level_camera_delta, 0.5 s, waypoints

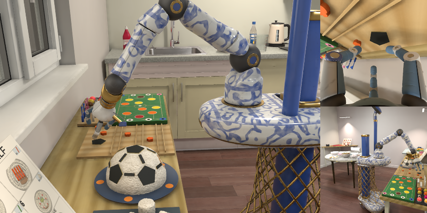R -260 468 1170, -40 82 42, -82 -12 -55, 66, tips 0 -41 147, 35 21 147, -36 21 147. Base. Camera 536, -1 31 95, 100 2 0

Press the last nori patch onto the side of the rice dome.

R500492499456562535501t500500500i501500500m500500500 B500500500
